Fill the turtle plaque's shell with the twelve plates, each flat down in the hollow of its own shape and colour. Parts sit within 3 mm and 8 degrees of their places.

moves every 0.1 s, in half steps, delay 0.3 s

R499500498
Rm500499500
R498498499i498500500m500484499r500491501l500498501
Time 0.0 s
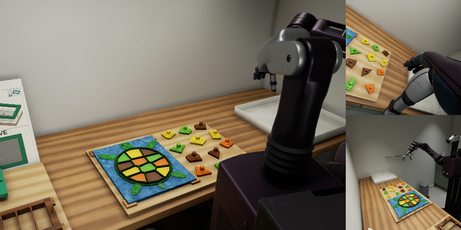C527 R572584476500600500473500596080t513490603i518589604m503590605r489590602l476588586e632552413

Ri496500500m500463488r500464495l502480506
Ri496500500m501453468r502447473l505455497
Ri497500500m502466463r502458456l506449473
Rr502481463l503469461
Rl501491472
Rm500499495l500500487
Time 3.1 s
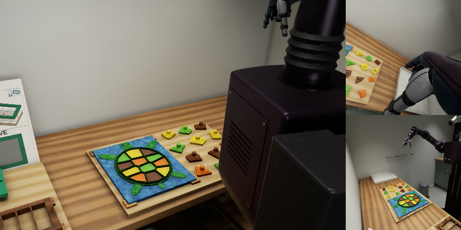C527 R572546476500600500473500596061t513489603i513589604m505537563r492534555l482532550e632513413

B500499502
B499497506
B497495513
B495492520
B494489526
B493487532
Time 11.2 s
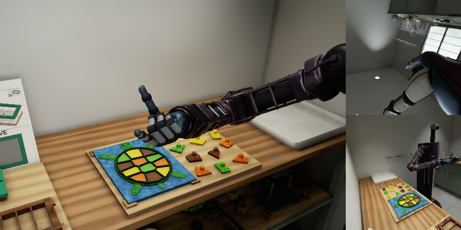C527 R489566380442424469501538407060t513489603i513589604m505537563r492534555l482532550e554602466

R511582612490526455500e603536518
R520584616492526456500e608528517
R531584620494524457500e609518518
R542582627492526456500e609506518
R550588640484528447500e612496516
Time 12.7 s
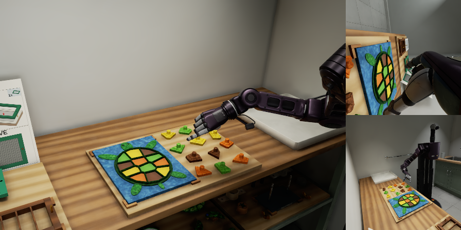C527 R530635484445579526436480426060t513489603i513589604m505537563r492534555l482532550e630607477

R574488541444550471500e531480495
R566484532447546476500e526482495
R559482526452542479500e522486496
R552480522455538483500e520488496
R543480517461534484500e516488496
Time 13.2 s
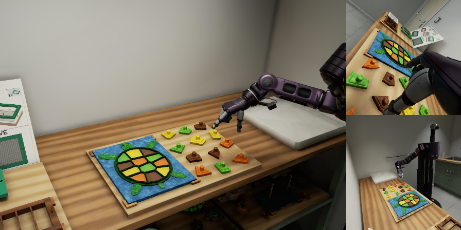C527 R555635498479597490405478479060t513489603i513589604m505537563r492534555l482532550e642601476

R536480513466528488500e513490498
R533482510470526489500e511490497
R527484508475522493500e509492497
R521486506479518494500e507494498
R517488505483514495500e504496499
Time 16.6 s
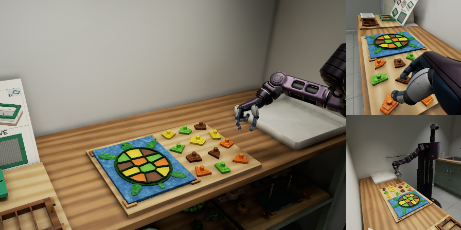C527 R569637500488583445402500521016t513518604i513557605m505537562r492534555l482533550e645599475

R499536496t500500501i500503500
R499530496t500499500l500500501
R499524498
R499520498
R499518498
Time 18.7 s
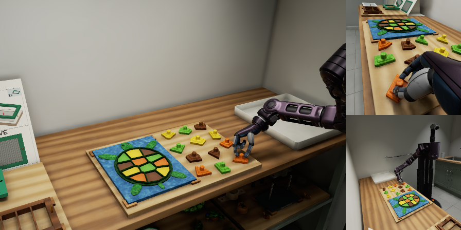C527 R569660495490583445402501519007t513526604i513554605m505537562r492534556l482533550e640608470

R499496498t500503499i500497499m500500499r500500499l500500499
R495486496502502501500m500500497r500500498l500500498
R491476495502508501500t500505499i500496499r500500497
R485470494500516500500m500500497l501500498
R478470491500522500500r500500498l501500498
R470472489500528500500t501504499m500500498r500501498
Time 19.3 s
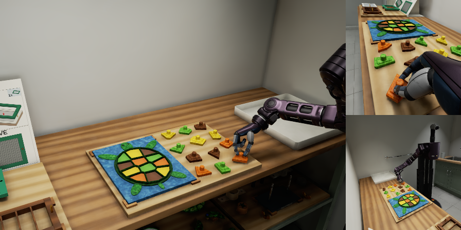C527 R568658495489583445402500520004t513528604i513552605m505537560r492534554l482533549e641608470

R462476489500534500500l500501499
R460482488500536500500
R458484486499538502500
R458488486499538502500
R458492486500538500500
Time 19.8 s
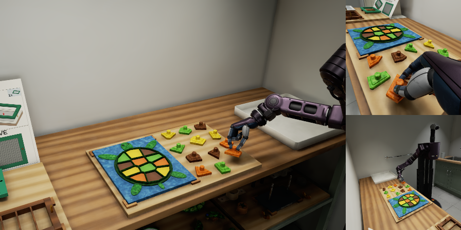C527 R560651493476583450410501544004t513528604i513552605m505537558r492534551l482534546e645607467

R458494486500538500500
R458496486500538500500
R458498488500540500500
R458498488500540500500
R458500486502538501500
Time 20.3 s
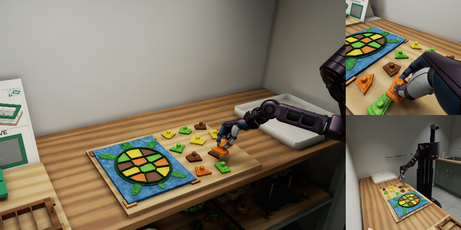C527 R549648490460583461431500572004t513528604i513552605m505537558r492535551l482534546e643614459

R456500485502538499500
R456500485501538498500
R458500486500538500500e427530443
R458500486500538500500e439520461
R456500485501538498500e441514474
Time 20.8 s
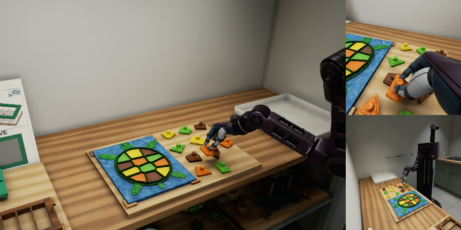C527 R537648488448583478461500592004t513528604i513552605m505537557r492535551l482534546e628628444

R458500488502538499500e437510473
R458500488502538499500e437508475
R456500485500538500500e432504476
R456500487500538500500e427502472
R456500487500538500500t499504499e425498472
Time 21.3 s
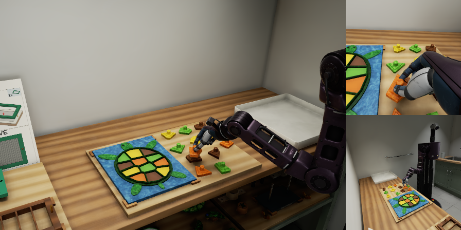C527 R526648485444583497496501600004t513528604i513552605m505537557r492535551l482534546e610633433

R456500485501538498500e426492474
R456500485502538499500e423486473
R458502488502538501500
R458504488500538500500
R458506488500538500500e416470467
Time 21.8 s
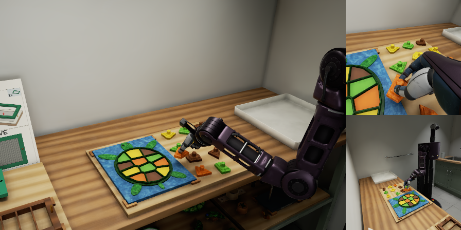C527 R514649483447583517532501595004t512528604i513553605m505537557r492535551l482534546e591633425

R458508488500536500500e415462462
R462508487500532500500e423458471
R470510489500526500500e440464484
R479512492500518500500e458474494
R491508495500510500500e476486497
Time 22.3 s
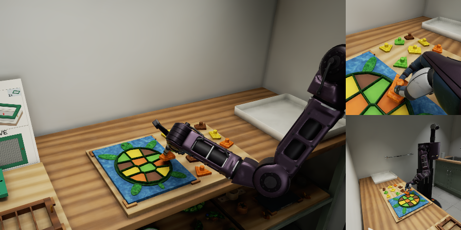C527 R502651481456583534562501578004t512528604i513553605m505537557r492535551l482534546e569626417

hold
hold
R502498499500500500500
hold
R501500498500504500500
R499504496500508500500
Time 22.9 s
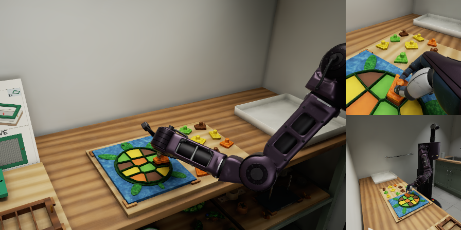C527 R498653479460583539571500571004t512528604i513553605m505537557r492535551l482534546e560620414

R499508496500508500500
R501510496
R502510499t502504499
R502506499t501503499i500497499
R502504499t500501500i500499500
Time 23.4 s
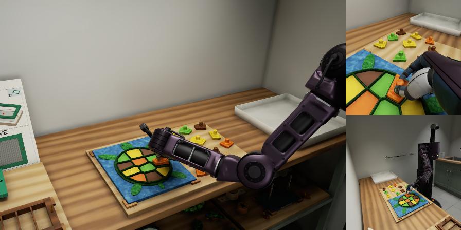C527 R498654479462583541574500567004t512528604i513553605m505537557r492535551l482534546e558619415

R502502499t499499500i500501500
Rt500496500i500503500
R501500498t500494500i500505500
Rt500493500i500506500m500500502r500500502l500500501
Rt500494500i500503500m500499503l500499502
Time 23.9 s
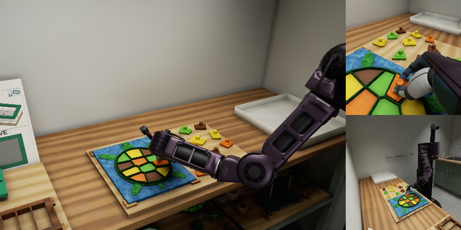C527 R498656479462583541574500567005t512527604i513554605m505537557r492535551l482534546e559619415

Rm500499503l500499502
Rm500500502r500500502l500499502
R504496501m500500502
hold
R504498499m500501501r500499501
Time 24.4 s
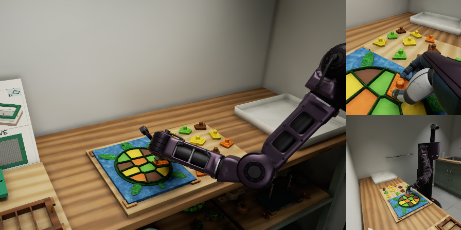C527 R498656479462583541574500567015t512520604i513559605m505536560r492534553l482533548e558619415

Rl501500501
hold
hold
R504488501500496500500
R512476503502494501500
R534470518501488502500e537524501
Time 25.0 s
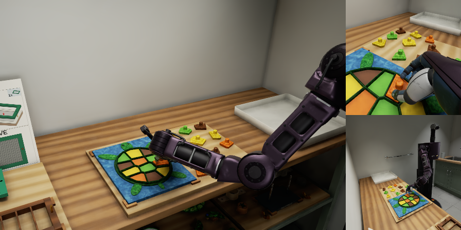C527 R499656479462583541574500567016t512520604i513559605m505537562r492533555l482533550e559619415

R559472534501480502500e568542518
R578480546503472503500e596552537
R589486553503466503500e614550552
R592492554503464505500e621540555
R594496555503464505500e624526553
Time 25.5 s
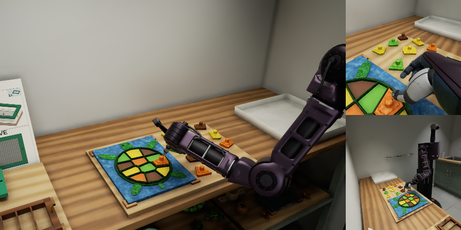C527 R507650484457582537565501576016t512520604i513559605m505537562r492533555l482533550e567624416

R592498556503464505500e627514558
R592500556503464505500e635498571
R592500556503464505500e639482572
R592500554501464504500e635464567
R592502554501464504500e634448569
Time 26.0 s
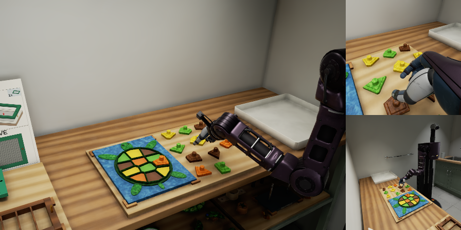C527 R532649499443579522536500593016t512520604i513559605m505537562r492533555l482533550e599634430

R590504554501464504500
R587506553498466506500
R578508548498468506500
R560514537499476504500
R543516525499484502500
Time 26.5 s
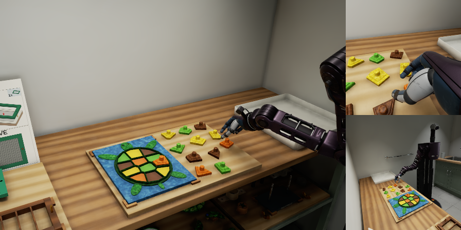C527 R556649514436577502503500600016t512520604i513559605m505537562r492533555l482533550e636623448

R519510512
R506504502
hold
hold
hold
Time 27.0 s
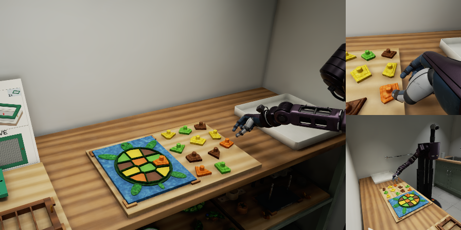C527 R568652521434575491487500599016t512520604i513559605m505537562r492533555l482533550e652606460

hold
R497500497
R495500496
hold
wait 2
R488510497
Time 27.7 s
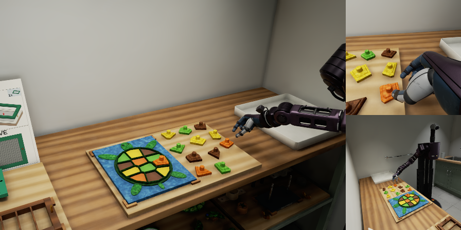C527 R568652521435575491487501599016t512520604i513559605m505537562r492533555l482533550e651606460

R478522496
R474528496502500501500
R474528496t500504500i500495500
R479520494
R485514495t500504500i500495500
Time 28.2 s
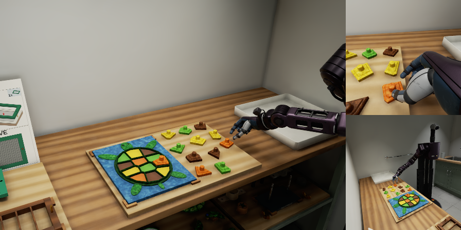C527 R565656521435575491487500599016t512520604i513559605m505537562r492533555l482533550e649608460

Rt500504500i500495500
R497502497i500495500
Rt500504500i500494500
Rt500504500i500499500
Rt500503499i501495498l500500499
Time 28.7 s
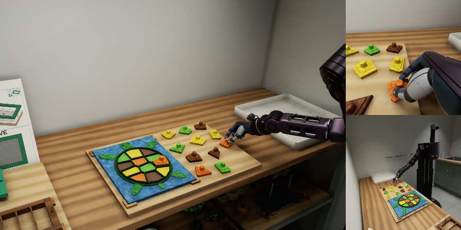C527 R561660520434575492487500599007t513525604i513552606m505537562r492533555l482533550e644613459

Rt500503499i501494498m500500498r500500498l500500498
R499498498t500505498i501493498m500500497
R497486497r500500498l500500498
R493472494m500500497r500500498
R481460488
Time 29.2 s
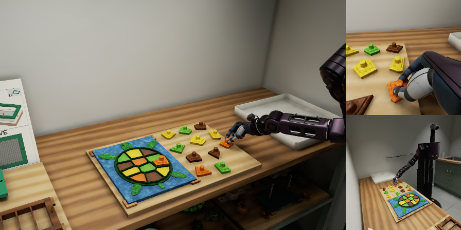C527 R561660520434575492488500599005t513525604i513550605m505537561r492533554l482533549e644613459

R463452478500502500500
R439454467500506500500t501505499r500501499l500501499
R419462457500506500500
R408476452500508500500
R404488451500508500500
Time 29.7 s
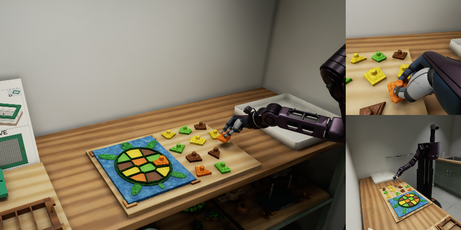C527 R555651517434575493489500599005t512526604i513550605m505537558r492533552l482533547e643614458

R401496448500508500500
R401498448500508500500
R401498448500508500500e404524472
R403498448502508501500e414512489
R405500449502508501500e414506487
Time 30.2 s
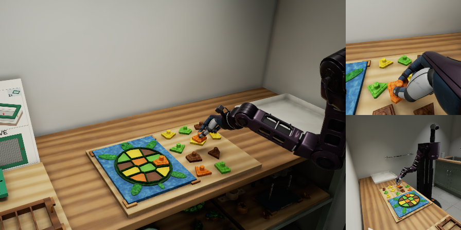C527 R530646505434575497496500600005t512525604i513549605m505537558r492534551l482534546e621627451

R403500448500508500500e405504474
R403500448500508500500
R403502448500506500500e406492466
R408510450500506500500e416484479
R419516455500506500500e428482489
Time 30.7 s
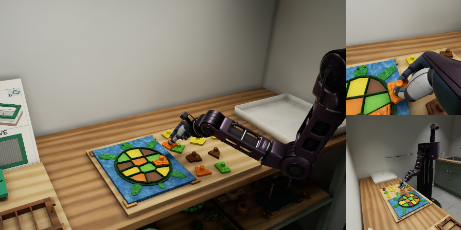C527 R503646492434575503504500600005t512525604i513549605m505537558r492534551l482534546e596631445

R443524468500506500500e449484489
R464526479
R485516487
R497506495
hold
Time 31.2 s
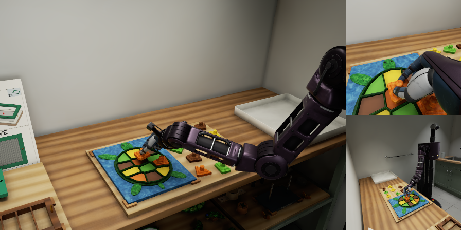C527 R482651481435575507510500599005t512525604i513549605m505537558r492534551l482534546e575628439

hold
hold
Rt502506499i501495499
R502498499
R504498499
hold
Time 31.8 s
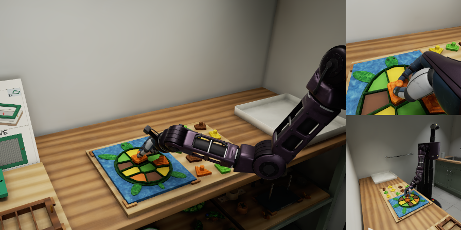C527 R480653480434575507510500599005t512525604i513549605m505537558r492534551l482534546e573627438

hold
hold
R502500499502504501500
R502504499502508499500
R501510496
R501512496
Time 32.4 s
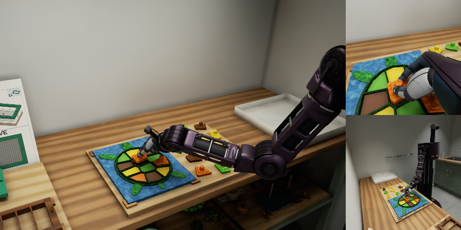C527 R481653481434575507510500599005t513526604i513550606m505537558r492534551l482534546e573627438

R502510499
R502508501t500504499i500496499
Rt500501500i500499500
R501500498t500499500i500501500
Rt500497500i500503500
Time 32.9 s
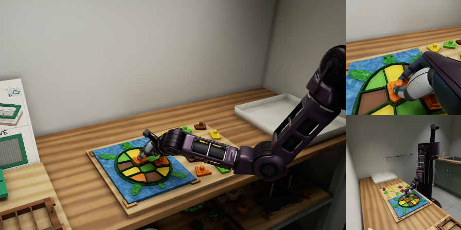C527 R481655481435576510514499599005t513526604i513550606m505537558r492534551l482534546e573627437

Rt500495500i500505500
Rt500493500i500509499m500500502r500500502l500500501
Rt500497500i500506499
Rr500499502l500500501
R502498499i499501500m500500502r500500502l500500501
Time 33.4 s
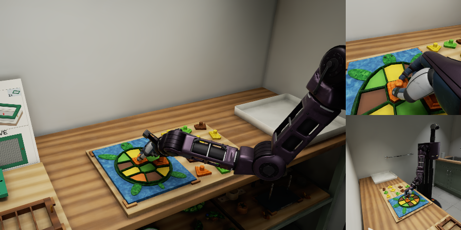C527 R481656481435576510513499599011t513522605i513554606m505537558r492534551l482534547e573627437

R508486500i499500500m500500503l500500501
R517476507500498500500m500500502r500500502l500500501
R534470525500496500500t499500500l501499502
R554470543499494502500m500500501
R571478555499490502500e571512550
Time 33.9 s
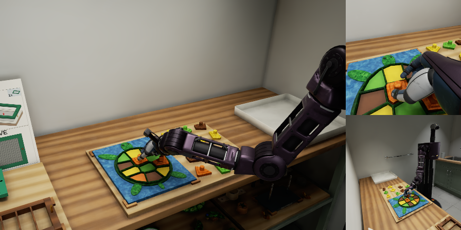C527 R482654481435576510513499599016t513520605i512559605m506537561r492534555l482534548e573627437

R584486562499488502500e585508559
R589492566499488502500e591500558
R589496566501490502500e592490556
R587498565502490501500
R587500565500488500500
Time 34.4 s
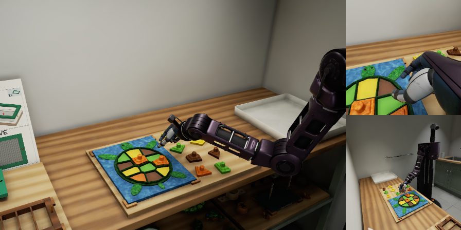C527 R499649494434575504505500600016t512520605i512559605m506537562r492534556l483533550e588630447

R589500566499488502500
R588502563499490502500
R586506563500490500500e581452549
R577510556500490500500e572448546
R560514545499492502500
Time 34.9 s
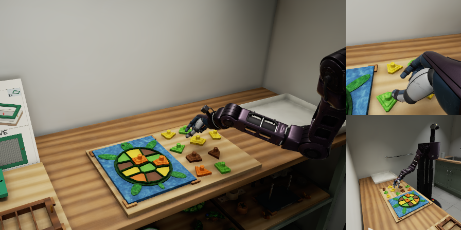C527 R523649512433574497495500600016t512520605i512559605m506537563r492534556l483533550e613625460

R541516529
R519510512500498500500
R504504501
hold
hold
